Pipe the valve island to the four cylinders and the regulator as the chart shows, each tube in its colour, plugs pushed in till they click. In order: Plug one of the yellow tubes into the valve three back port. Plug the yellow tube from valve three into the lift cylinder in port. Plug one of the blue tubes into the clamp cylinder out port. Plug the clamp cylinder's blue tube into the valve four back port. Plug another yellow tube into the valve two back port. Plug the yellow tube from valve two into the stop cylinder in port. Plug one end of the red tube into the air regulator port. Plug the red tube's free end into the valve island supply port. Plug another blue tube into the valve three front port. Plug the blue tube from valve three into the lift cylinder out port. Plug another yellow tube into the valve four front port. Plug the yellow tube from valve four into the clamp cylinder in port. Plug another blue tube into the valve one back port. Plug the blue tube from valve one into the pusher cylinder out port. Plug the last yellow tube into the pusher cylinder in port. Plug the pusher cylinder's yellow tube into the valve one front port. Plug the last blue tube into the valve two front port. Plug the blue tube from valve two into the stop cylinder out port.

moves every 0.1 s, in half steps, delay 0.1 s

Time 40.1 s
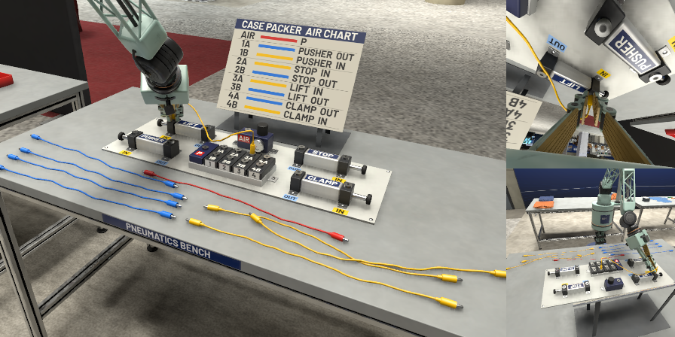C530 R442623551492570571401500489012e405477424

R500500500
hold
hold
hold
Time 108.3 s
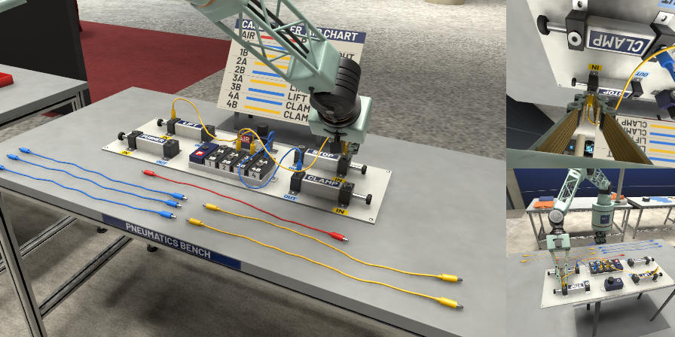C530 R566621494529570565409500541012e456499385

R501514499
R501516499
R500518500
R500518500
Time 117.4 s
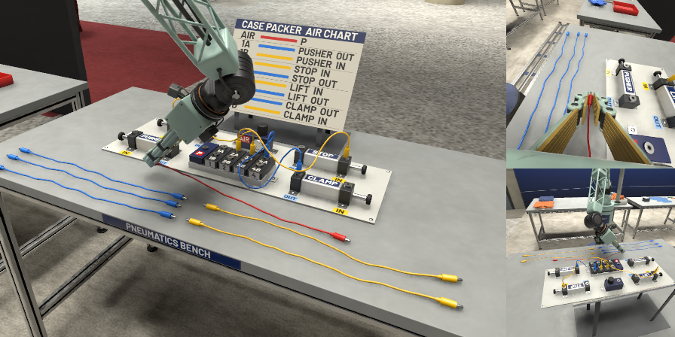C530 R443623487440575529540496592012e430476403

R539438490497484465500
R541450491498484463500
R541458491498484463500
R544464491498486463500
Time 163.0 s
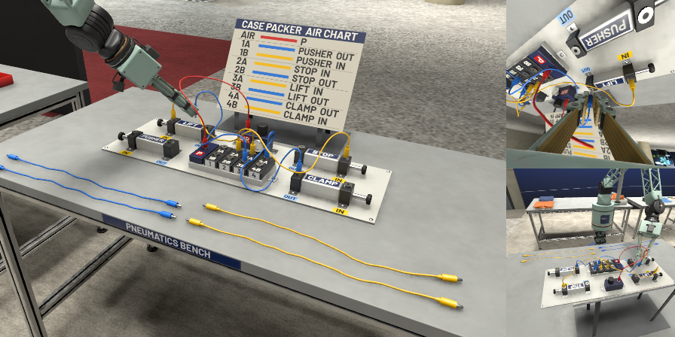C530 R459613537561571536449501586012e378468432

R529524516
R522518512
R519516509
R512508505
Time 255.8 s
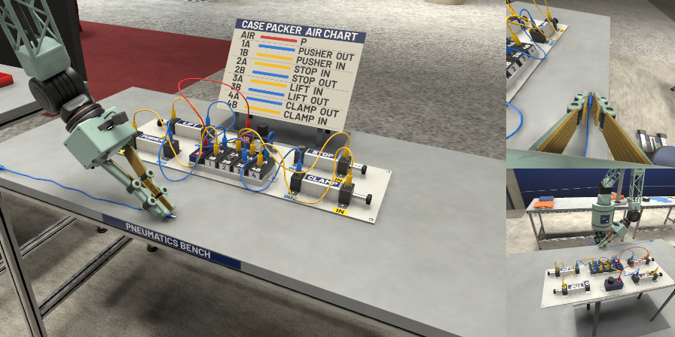C530 R454634444566571474463500407012e381464428

R512448511506506505500
R519446515515510511500
R522450515520514516500
R526456516526516519500
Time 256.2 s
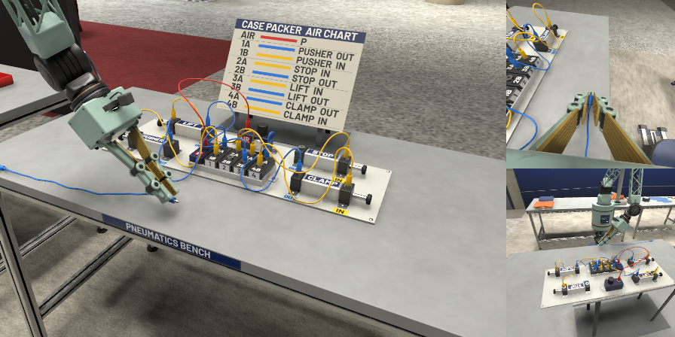C530 R457623447559577476456506410012e383453419

R528462517528518520500
R529468516528518520500
R529474516531518520500
R529476516531518520500
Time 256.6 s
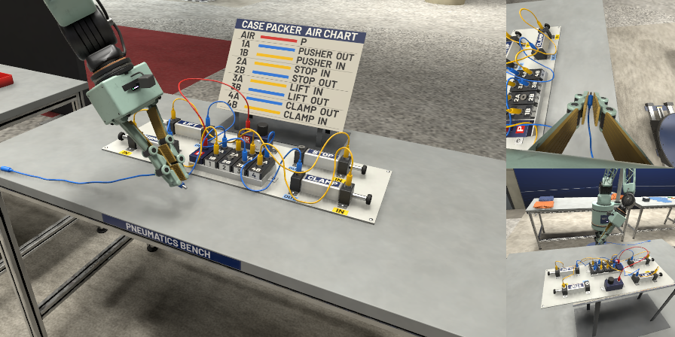C530 R463616451545588485443516420012e390444407

R529480516531518520500
R529482516529518521500
R529484513531516520500
R529486513531516520500
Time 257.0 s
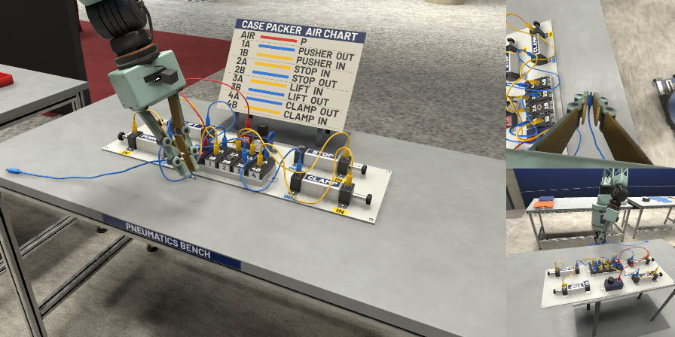C530 R469612454531595499430522432012e397440396

R529490513529516519500
R527492512528516520500
R525492512528516517500
R526492510526514516500
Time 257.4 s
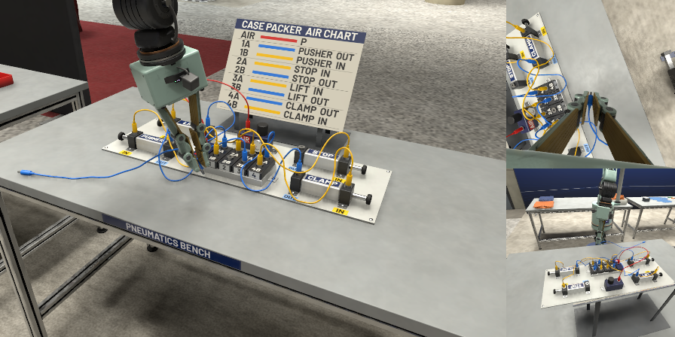C530 R474610456520597514419524447012e405439388

R523494510526514516500
R523498510525514517500
R523498510525514517500
R522498512526514516500
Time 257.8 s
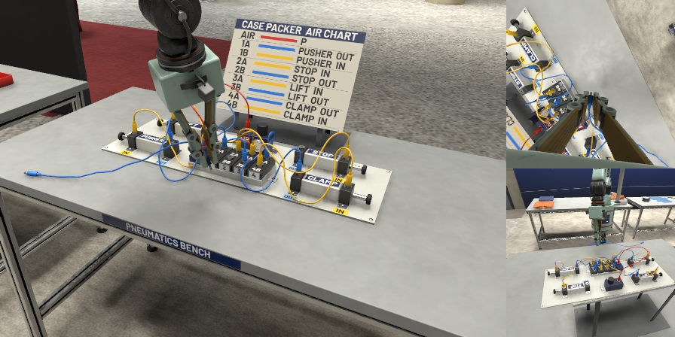C530 R479609459511595528411522460012e412440383

R523498513528516517500
R525498515529516519500
R526502516529516519500
R525502517531518520500
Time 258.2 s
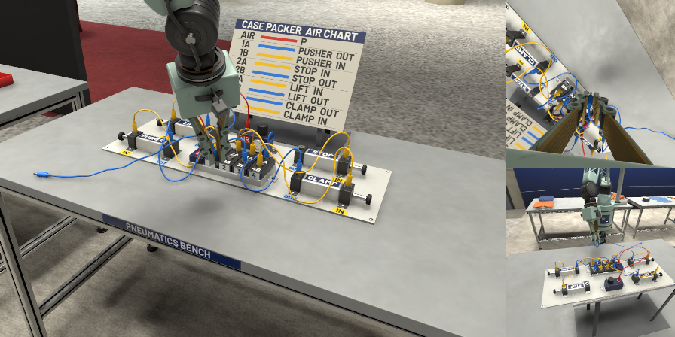C530 R484609462504590544405516475012e421443378

R524504522532518518500
R524508524532518518500
R521512527532518518500
R517516535530518517500
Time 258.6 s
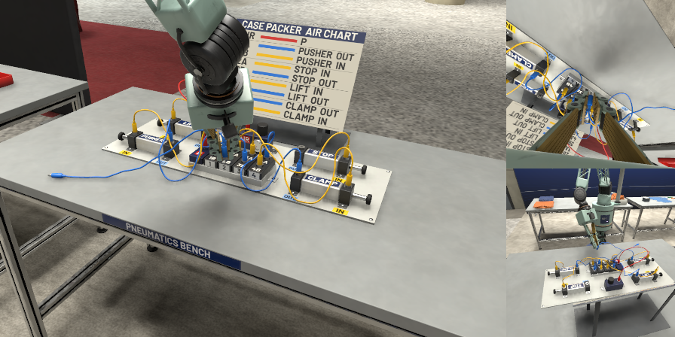C530 R489610467499579561401506491012e430450375

R510522542525516515500
R505526554516508509500
R500528559
R498524555
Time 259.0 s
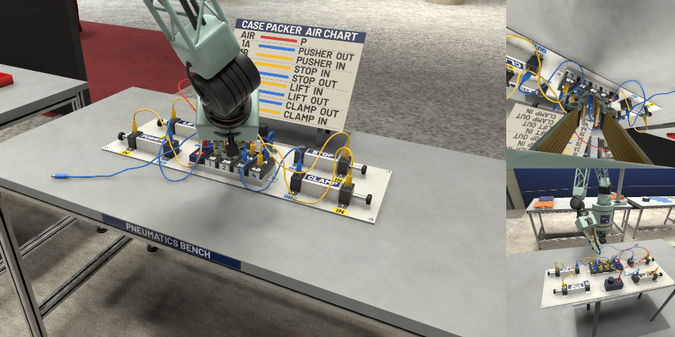C530 R490615478497572570400499497012e435459379

R498518547
R499512540
R499512534501502499500
R498508526
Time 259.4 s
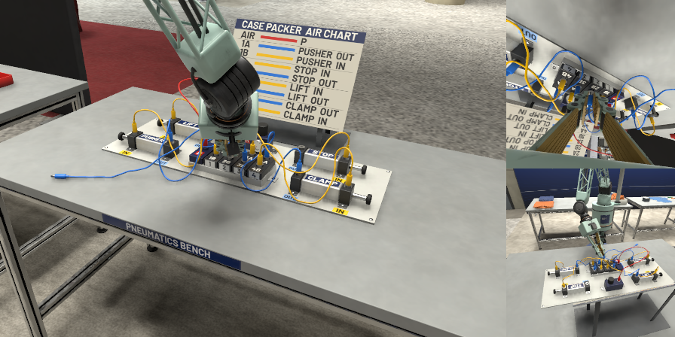C530 R490619487498571570400499498012e435463385

R499504518
R499504510
hold
R500500500
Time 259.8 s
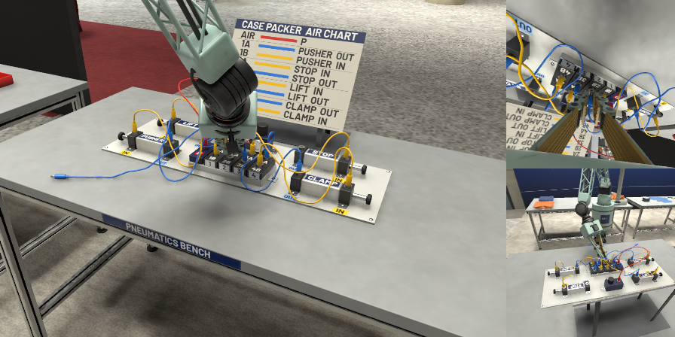C530 R490619489499571570400500498012e435464387

hold
hold
hold
R500504500503500500500
R500506500507500501500
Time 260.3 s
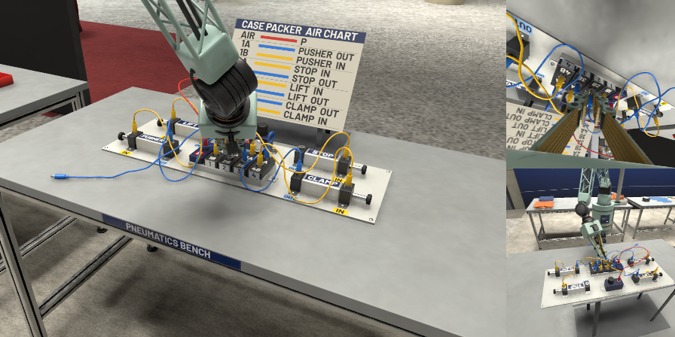C530 R490619490499571570400500498012e435465387

R500510500508500500500
R500510500
R500510500
R500510500
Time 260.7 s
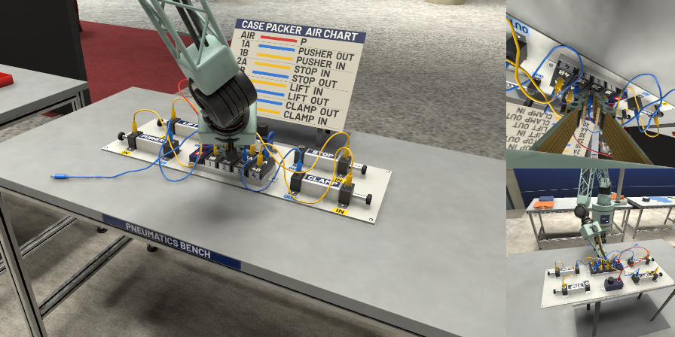C530 R490621490499568573400500498012e437467387

R501514501
R501516501
R500516500
R501518499
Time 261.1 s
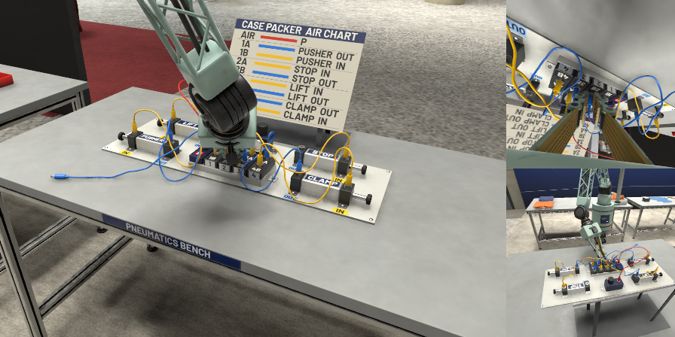C530 R490623489499567574400500498012e438468387

R500522500
R500524500
R500520500
hold
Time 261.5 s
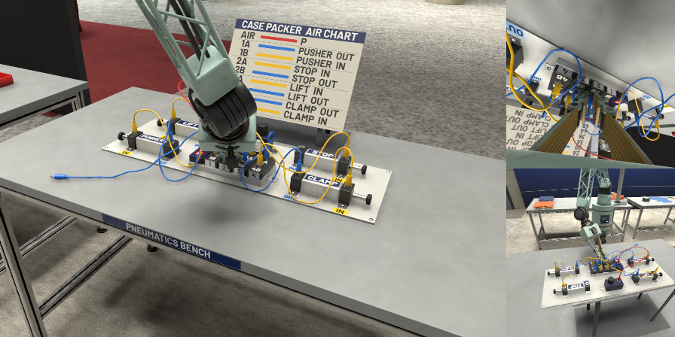C530 R490624489499566575400500498012e439470387

hold
R501508501
R501498501
R501496501
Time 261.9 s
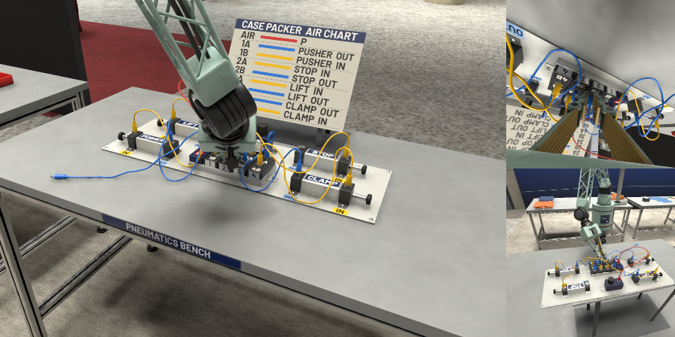C530 R490624489498567574400500498012e438469387

hold
hold
hold
R501498501499500501510
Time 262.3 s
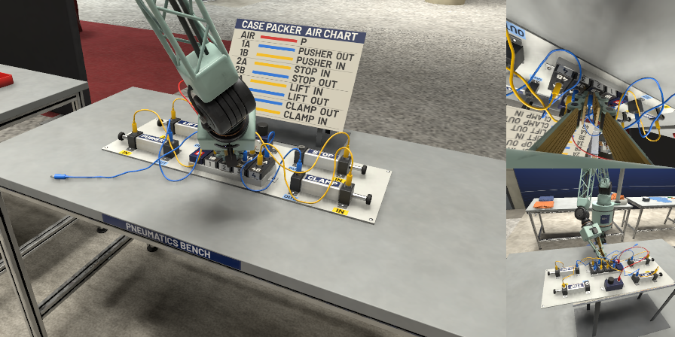C530 R490624489499568573400500498012e438469387

R503500500501500499509
hold
hold
R500502500500502500500
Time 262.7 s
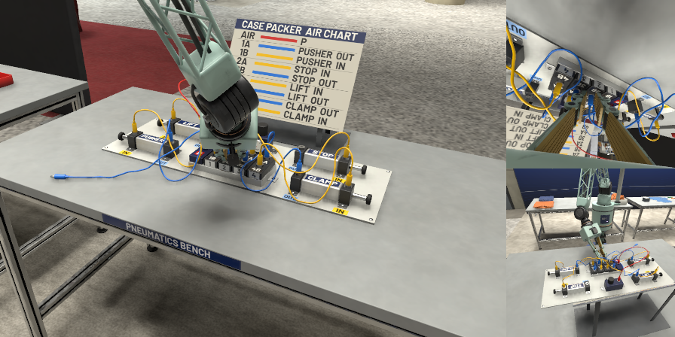C530 R490624489498568573400500498022e438469387

hold
R500500500
hold
hold
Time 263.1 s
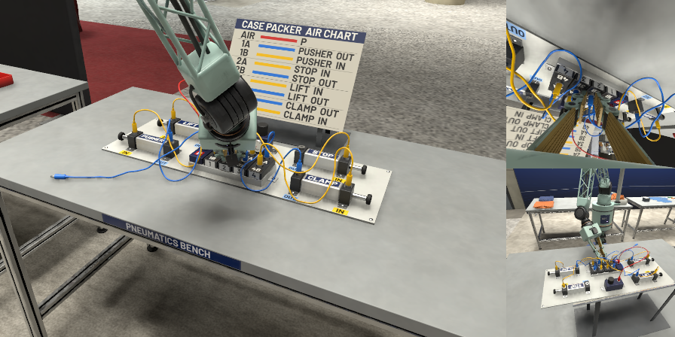C530 R490624489499568573400500499021e438469387

R501488487
R499474472
R500458456
R498452449497502503500
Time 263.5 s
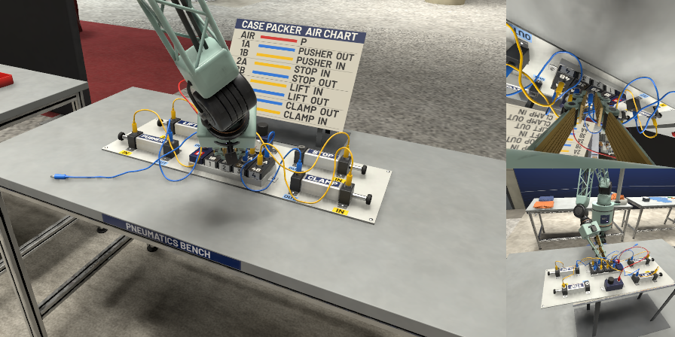C530 R490619484499568573400500499021e437464383

R492444441489508512500
R479440440481516518500
R461448451475518521500
R445464466474520522500
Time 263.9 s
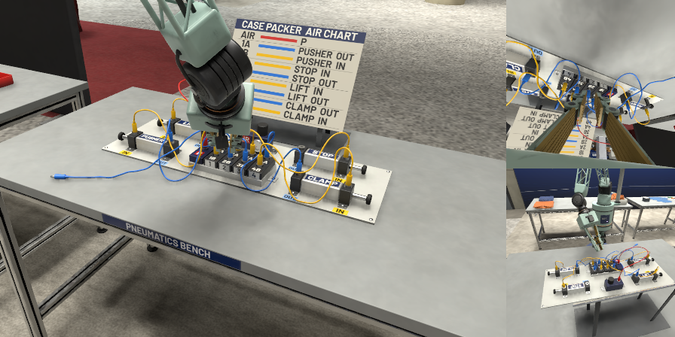C530 R486607472499575566401490510021e429449376

R437482483474520522500
R433492496476518524500
R436502504476518524500
R441504508474518522500
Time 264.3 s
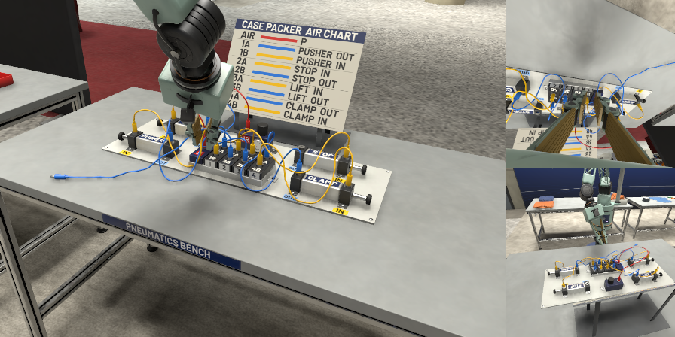C530 R472604470496584554407478528021e418441378

R444504508475518521500
R447506508477518522500
R444506508477518522500
R445506509474520522500
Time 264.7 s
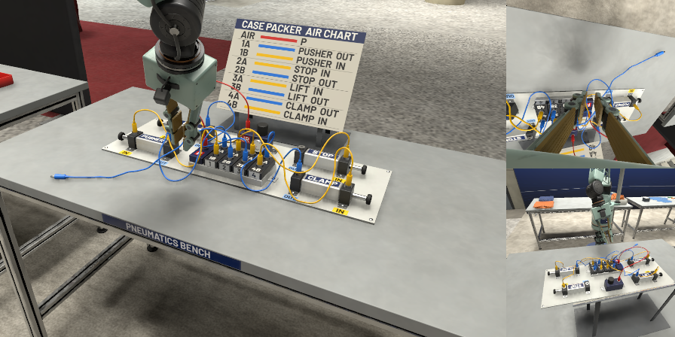C530 R460605471489591540416470545021e412440384

R444506511476520524500
R445508509476520524500
R447506511477520522500
R447504511477520522500
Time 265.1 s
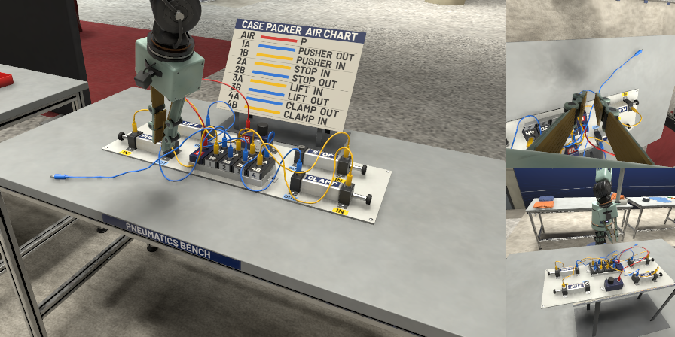C530 R449606474479594527430467563021e409443391

R447506511477520522500
R448508512477520525500
R447508511477520525500
R449508511478520524500
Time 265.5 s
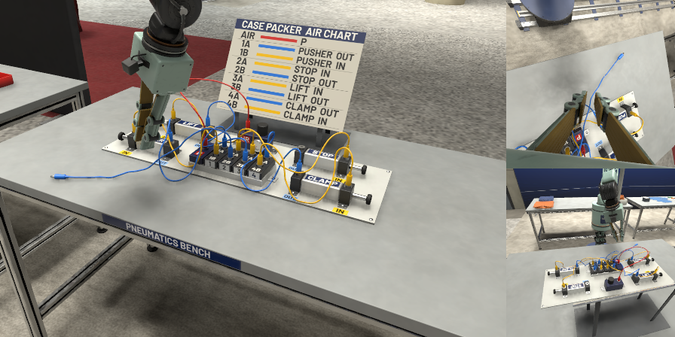C530 R437608476467593514447469579021e408448398

R447506511478520524500
R445508512478520524500
R445510512477520525500
R447512511477520525500
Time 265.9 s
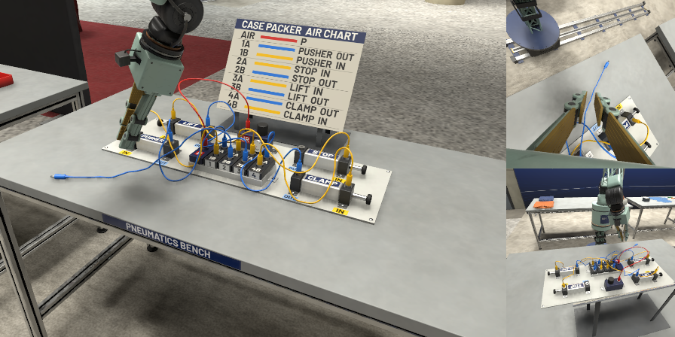C530 R425609478454589505465477591021e408456405

R444518511480522525500
R441520511480522525500
R441526511480520525500
R442534512480520525500
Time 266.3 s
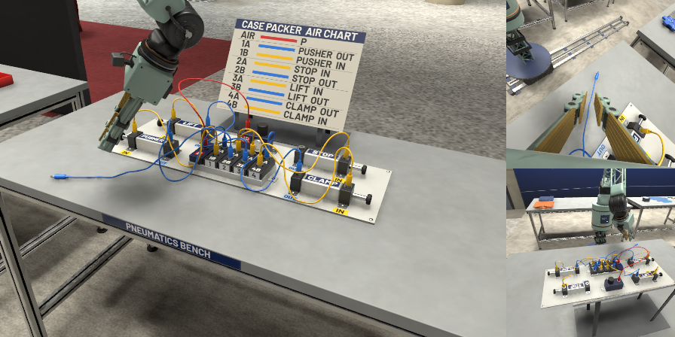C530 R413613481441580499483488598021e410465412

R448538506483518522500
R458540507487516518500
R466538504491512513500
R475532504493508510500
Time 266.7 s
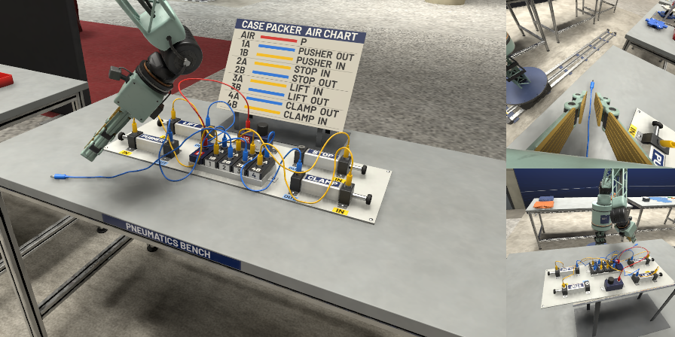C530 R403621482431572497495499600021e412475418

R479524502
R485518502
R490510499
hold
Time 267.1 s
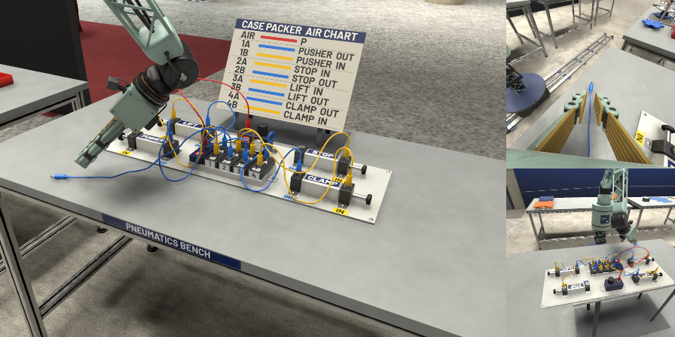C530 R400626482429571497496500600021e412479420

hold
hold
hold
R483508498
R464516497
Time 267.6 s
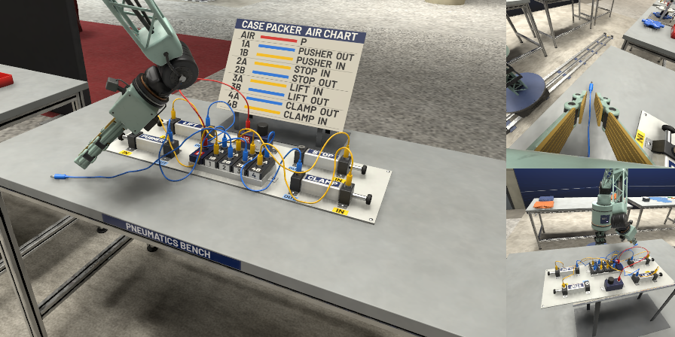C530 R400626482429571498496500600021e412478420

R449522499500502500500
R443524500
R448526498
R457526499
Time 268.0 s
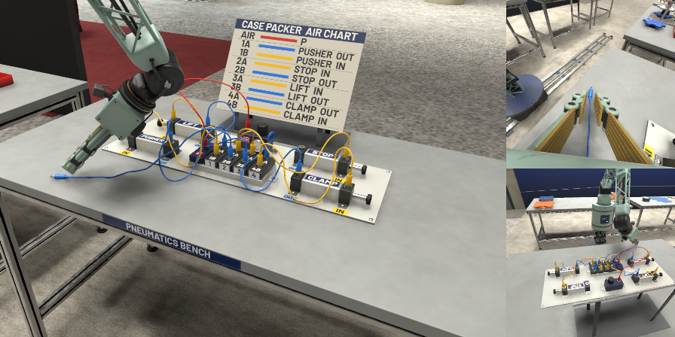C530 R388631482429570498497500600021e407478424

R474524498
R486520498
R494510500
R499502501
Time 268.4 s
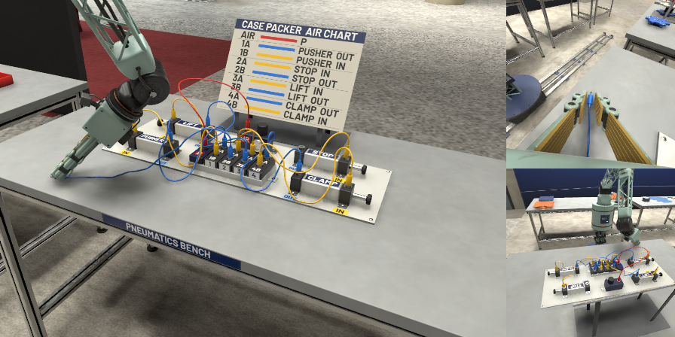C530 R383636481429570498497500600021e406480426

hold
hold
R500500500500500500479
hold
hold
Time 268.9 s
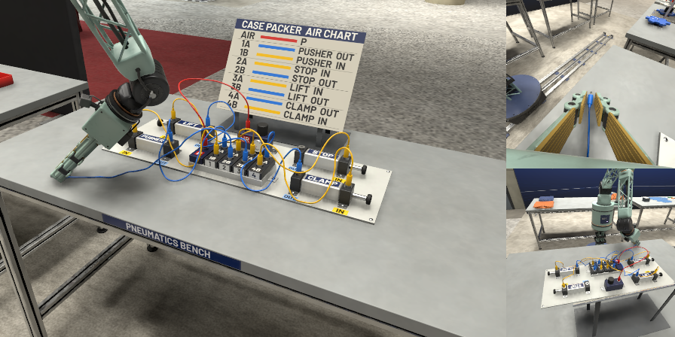C530 R383636482429571498497500600017e406480426

hold
hold
hold
R504482498
R510462498
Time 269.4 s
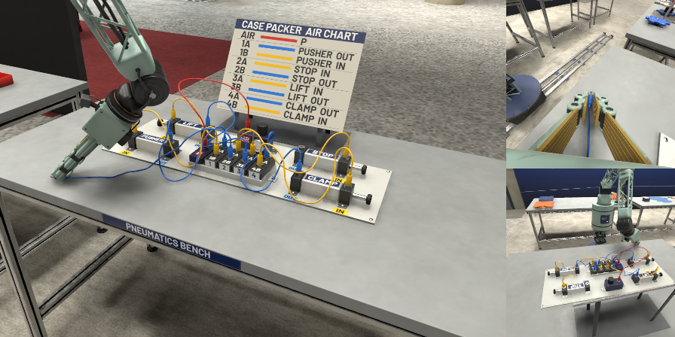C530 R383635481429570498497500600012e406479425

R520440496501498496500
R525430496504496493500
R542420493507492490500
R558418491509488487500
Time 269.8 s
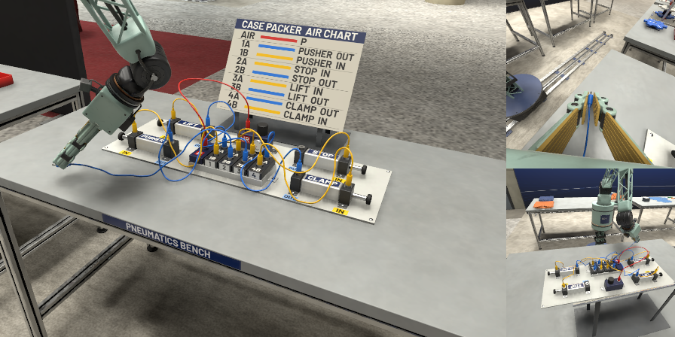C530 R388622481432573499496497600012e404466418

R574426487511486485500
R584440485511486483500
R593456485512486481500
R598466485512484478500
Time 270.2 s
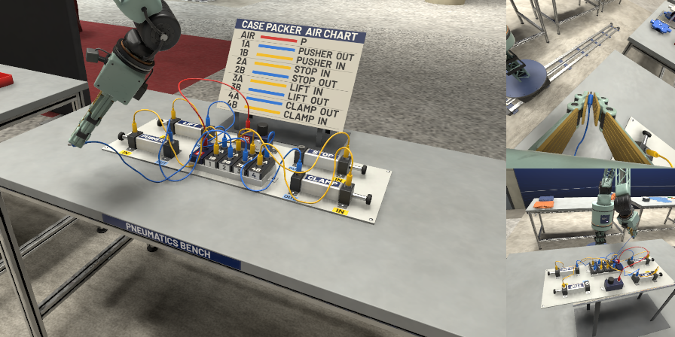C530 R405607478441581501486489598012e404455408

R600476483513484477500
R600484483515484475500
R601492482516484474500
R601496482517484472500
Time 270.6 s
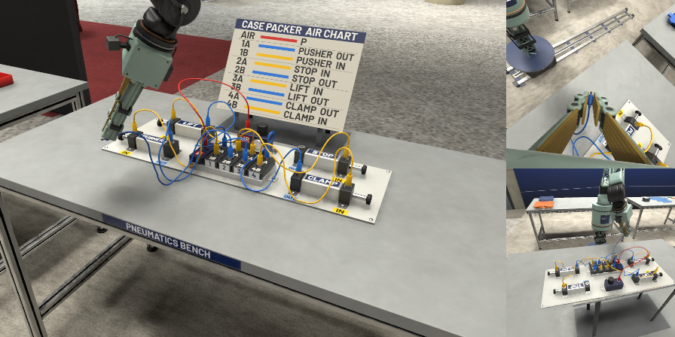C530 R426602474454589504472481594012e408450400

R600496480517484472500
R598496479519482471500
R601498479519482471500
R601496479518484468500
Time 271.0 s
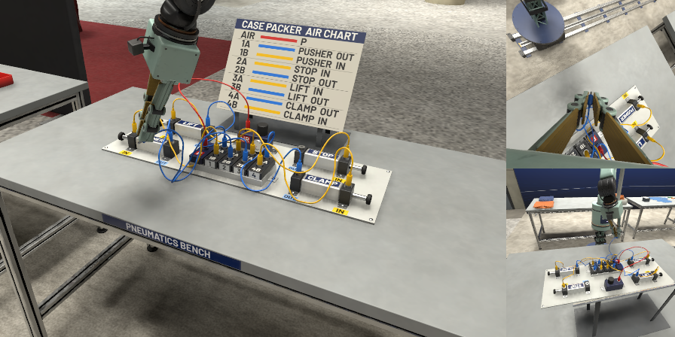C530 R448601470469594512456475586012e411446392

R601496479518484468500
R597498478520482469500
R600498477519482471500
R601498476519484471500
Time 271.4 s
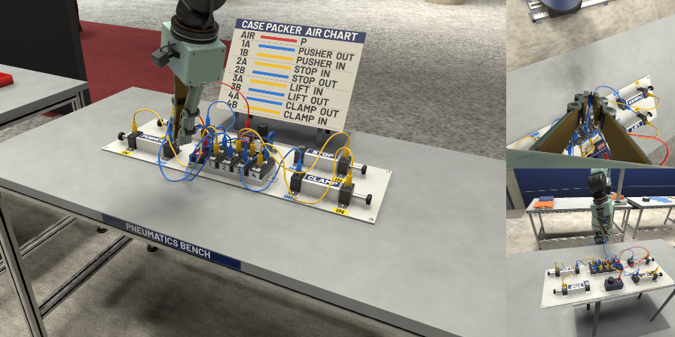C530 R469600465486596523440473575012e415442384

R601498476519484471500
R601500476520484469500
R601502476519484471500
R601502476520484472500
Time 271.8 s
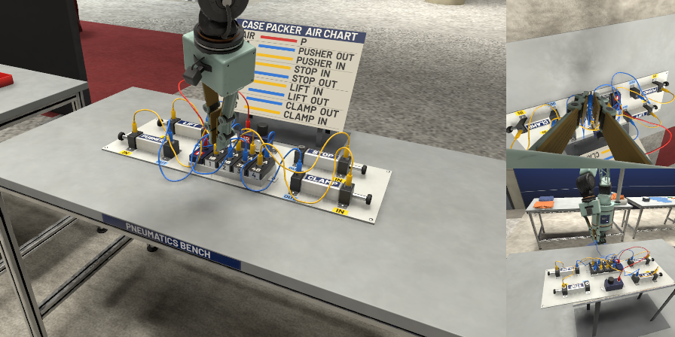C530 R491599460501594535426477563012e421442376

R602502480520486472500
R603502489519486474500
R597502513519486474500
R588506540517486475500
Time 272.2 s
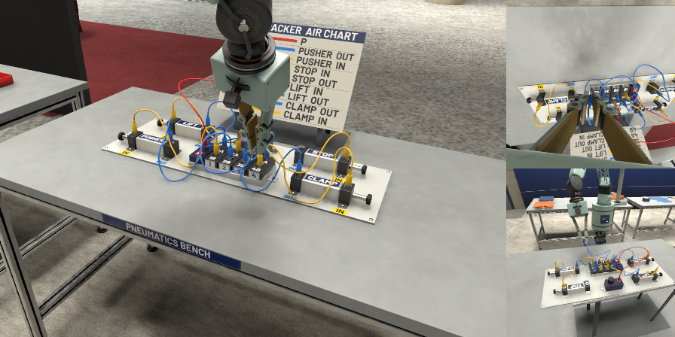C530 R512599457511587548415483550012e430447370

R571504568517488475500
R553504587519488477500
R539508599519490477500
R534516599517490478500
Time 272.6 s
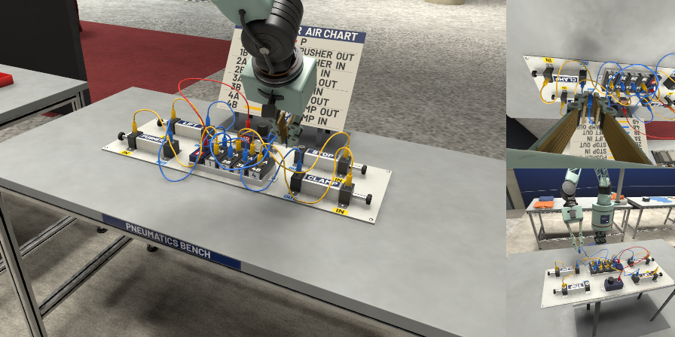C530 R526600472518580558408492539012e436457376

R531530594515490481500
R529540587515492484500
R526546575512496490500
R522544564
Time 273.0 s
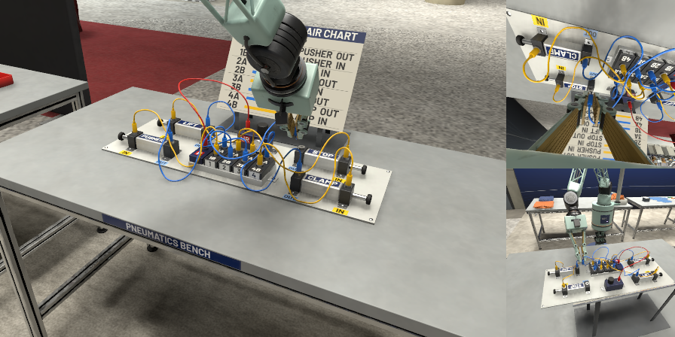C530 R532607491522573565405499532012e441471385

R516540553
R513534545
R511526538
R510524531
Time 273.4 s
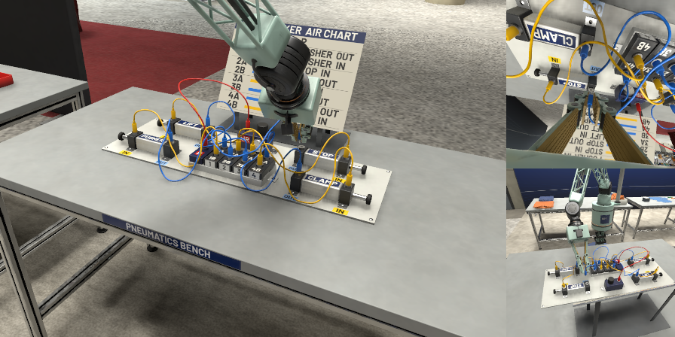C530 R536614501522571567405500532012e443481391

R508518527
R506516520
R503508511
R502502504
